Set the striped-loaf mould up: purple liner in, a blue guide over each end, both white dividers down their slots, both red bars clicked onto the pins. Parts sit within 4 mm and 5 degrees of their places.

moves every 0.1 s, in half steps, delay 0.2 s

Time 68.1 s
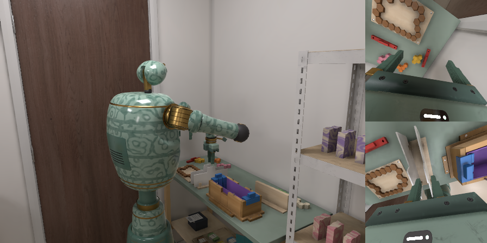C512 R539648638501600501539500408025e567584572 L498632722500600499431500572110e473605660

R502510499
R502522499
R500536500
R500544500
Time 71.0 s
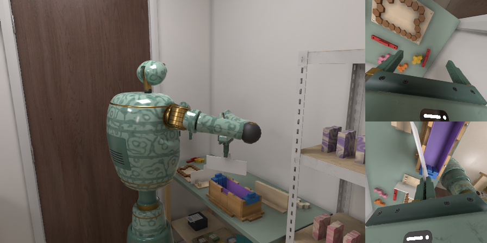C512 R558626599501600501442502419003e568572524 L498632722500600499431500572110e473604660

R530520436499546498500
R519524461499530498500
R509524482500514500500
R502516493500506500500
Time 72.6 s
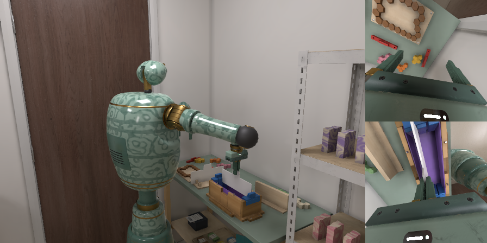C512 R566644581500600500413500450003e561572511 L498632722500600499431500572110e473605660

R499550498
R497536500e503508510
R499522498
R500508500
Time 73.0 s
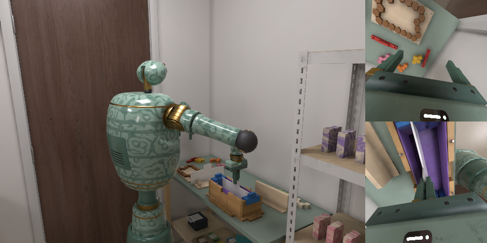C512 R566656581500600500413500450003e561577513 L498632722500600499431500572110e473605660

hold
hold
R500500500500500500510
hold
R500498500
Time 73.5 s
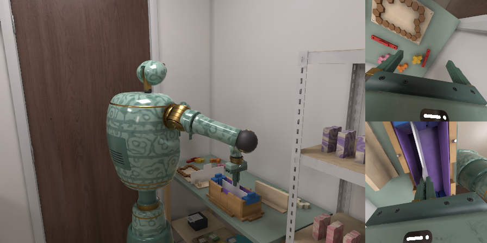C512 R566658581501600500413500450003e562577514 L498632722500600499431500572110e473605660

R500486500
R498470501
R493452511500492500500
R485444526500482500503
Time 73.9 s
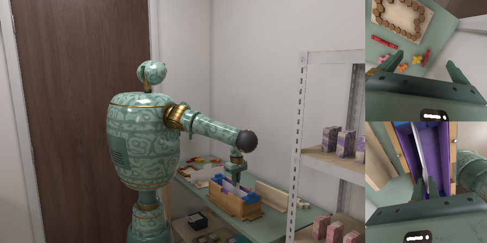C512 R566656581501600500413501450013e562576514 L498632722500600499431500572110e473605660

R474454556500466500500
R460474583498450501500
R453490597498440501500
R453496599500438500504
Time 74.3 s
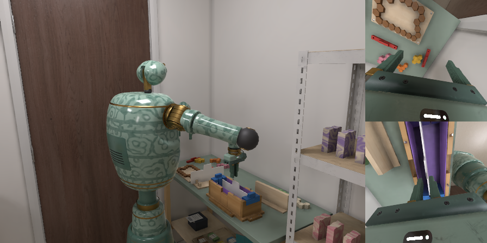C512 R563647588501600500421501438016e564576518 L498632722500600500431500572110e473605660

R452498598500440500500
R450498596500440500500
R453498597501438502500
R453500597501438502504
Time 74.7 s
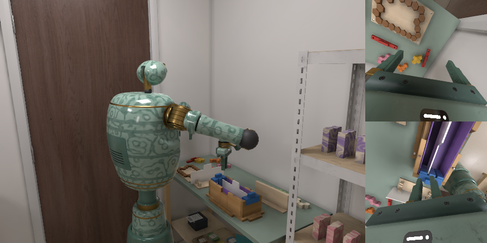C512 R551645612500600499462499407020e570583547 L498632722500600500431500572110e473605660

R452500598502440499500
R453498597502442499500
R458502584503448500500
R465506571503456500500
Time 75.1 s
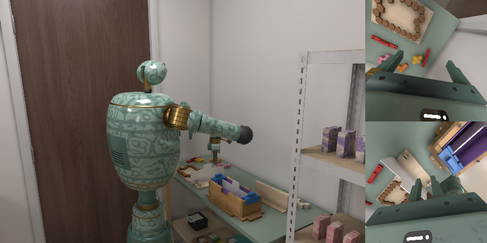C512 R541646634501600499509499400024e567583571 L498632722500600500431500572110e473605660

R476510549501468502500
R486512527500482500500
R493508511502492499500
hold
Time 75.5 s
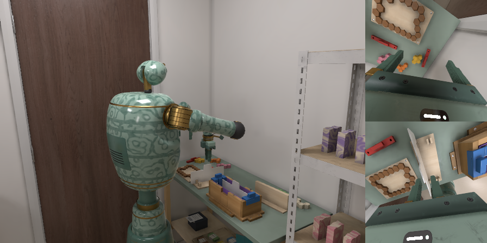C512 R535647648500600499538499407024e563583583 L498632722500600499431500572110e473605660

hold
hold
R501510502
R501522502
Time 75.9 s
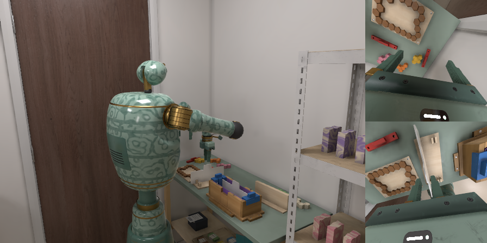C512 R534648648501600499540499408024e563583584 L498632722500600499431500572110e473605660

R500536500503500500500
R500544500
R502538499
R500528500
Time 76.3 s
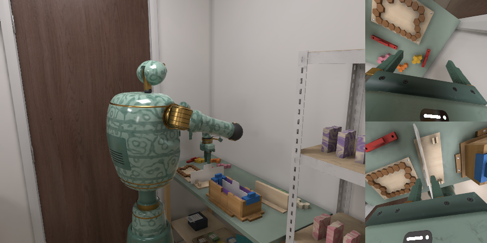C512 R534654649501600501540500408024e561588583 L498632722500600499431500572110e473605660

R497514500
R499506498500500500476
R500500500
hold
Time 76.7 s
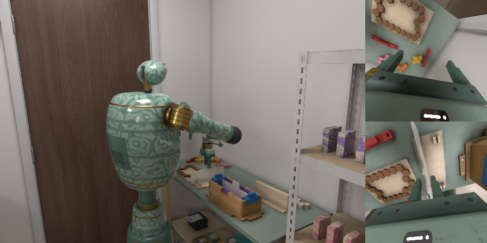C512 R534659649501600501540500408024e560590583 L498632722500600499431500572110e473605660

hold
R500496500
R500486500
R499472498
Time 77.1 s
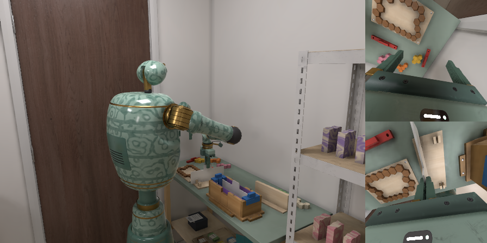C512 R535660649501600501539500408003e560590583 L498632722500600499431500572110e473605660

R499450498
R500432497500502500500
R504414492500506500500
R506404482498510501500
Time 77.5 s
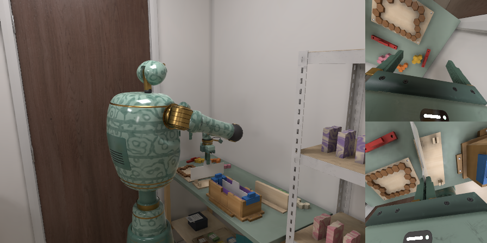C512 R535651649501600501539501408003e562587583 L498632722500600499431500572110e473605660

R511406467498520501500
R519418448498530501500
R526446426498542501500
R532472408500554500500
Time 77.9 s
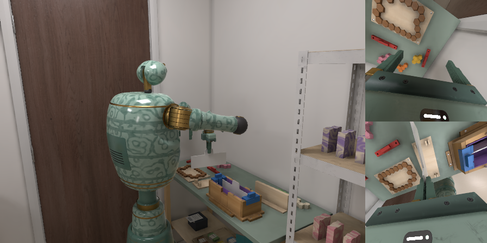C512 R537632643500600501528501404003e567576579 L498632722500600499431500572110e473605660

R534490401498558501500
R535498398498560501500
R536502400497560500500
R536502400497560500500
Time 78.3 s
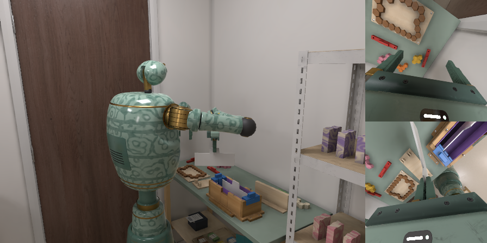C512 R545626621500600501483501402003e572574554 L498632722500600499431500572110e473605660

R536500400498560501500
R536500400498560501500
R536502400498558501500
R533506402500556500500
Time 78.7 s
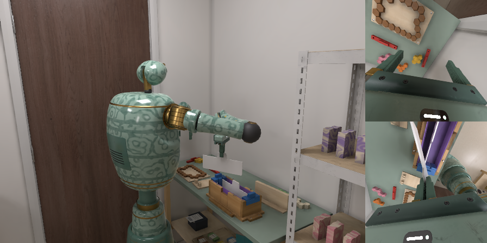C512 R553626599500600501441501419003e569573529 L498632722500600499431500572110e473604660

R529514416499550498500
R523522434497540500500
R513524460500524500500
R506524482500512500500
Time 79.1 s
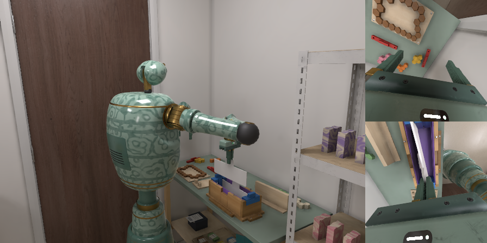C512 R559629581501600500415501447003e561567509 L498632722500600499431500572110e473604660

R502514493
hold
hold
hold
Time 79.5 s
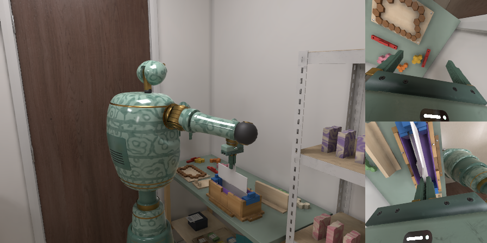C512 R560633578501600500413501451003e559567507 L498632722500600499431500572110e473605660

R497508500
R497518497499498498500
R497522497
R499522498
R499532498
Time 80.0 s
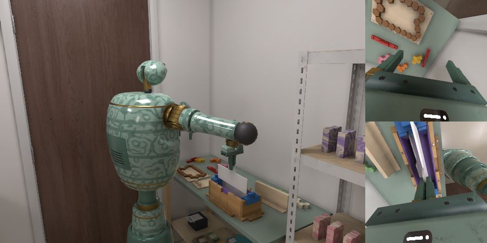C512 R560635578501600500413501450003e559568507 L498632722500600499431500572110e473605660

R500546500
R500556500
R499560498
R499556498
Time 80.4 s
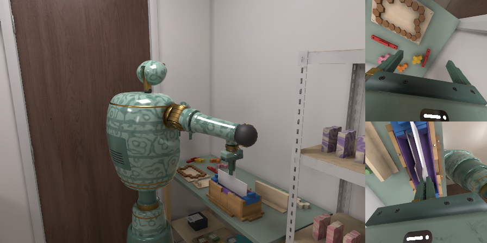C512 R560644578501600500413501450003e560571509 L498632722500600499431500572110e473605660

R497548500500500500500e506514513
R499536498
R500522500
R500510500
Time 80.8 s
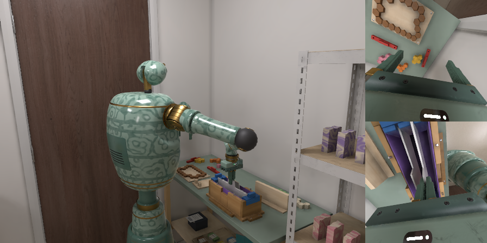C512 R560655578501600500413501450003e560575511 L498632722500600499431500572110e473605660

hold
R499500498
hold
R499500498500500500510
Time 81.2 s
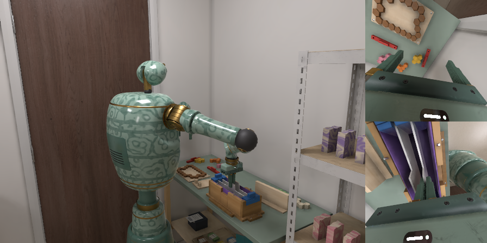C512 R560658578501600500413501450003e561576511 L498632722500600499431500572110e473605660

hold
hold
hold
R500498500
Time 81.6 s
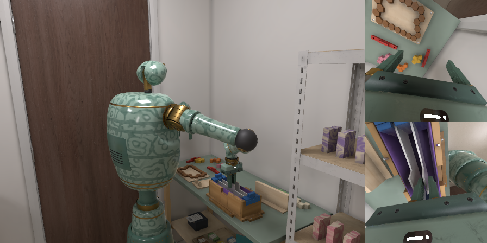C512 R560658578501600500413501450013e561576511 L498632722500600499431500572110e473605660

R500488500
R500476500
R500460500
R498444501
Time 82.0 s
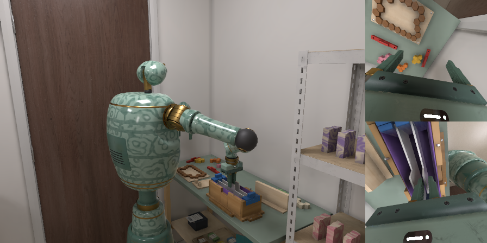C512 R560656578501600500413501450013e561575511 L498632722500600499431500572110e473605660

R498428501
R501420502
R500426500500500503500
R500436500
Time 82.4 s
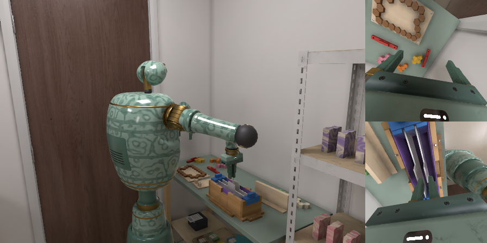C512 R560643578501600500413501450013e560571509 L498632722500600499431500572110e473605660

R500454500
R498470501
R500486500
R500496500
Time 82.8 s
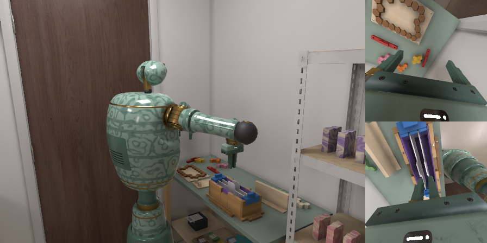C512 R560630578500600500413500450013e559566506 L498632722500600499431500572110e473605660

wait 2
B500499497
B501497489
B501493478
B501489467
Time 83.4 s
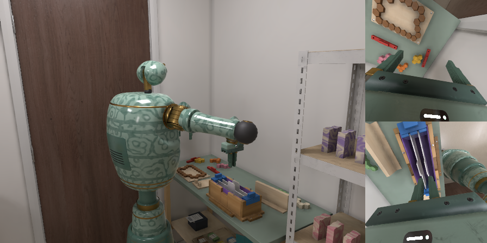C512 R560630578500600500413500451013e559566506 L498632722500600499431500573110e473605659

B502485457
B502482447
B502480439
B502478433
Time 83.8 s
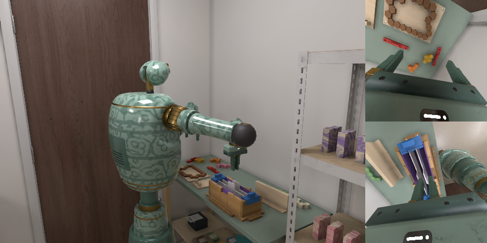C512 R562630561500600500408500461013e552566487 L518632711500600499440500580110e488605651

B502477428
B502476425
B502475423
B502474424
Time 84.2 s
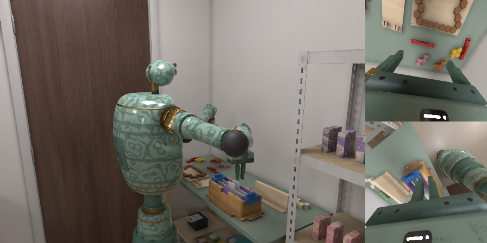C512 R561630530500600500402500481013e534566459 L549632687499600500458500591110e508604633

B502475426
B502477430
B502479436
B502482443
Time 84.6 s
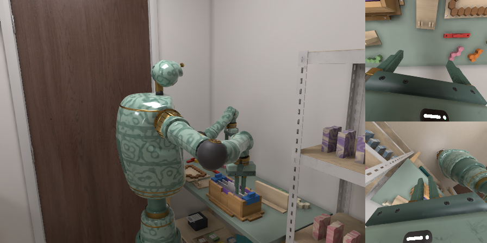C512 R552630497500600500400500504013e510566435 L577632652499600500480500598110e524604610

B502485452
R498498501 B502488462
B501491473
B501494484
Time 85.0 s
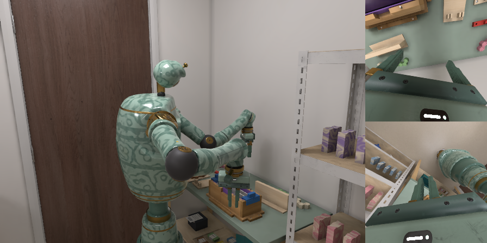C512 R543630478500600500402500519013e495566425 L590632627499600500495500600110e531605597

hold
hold
hold
hold
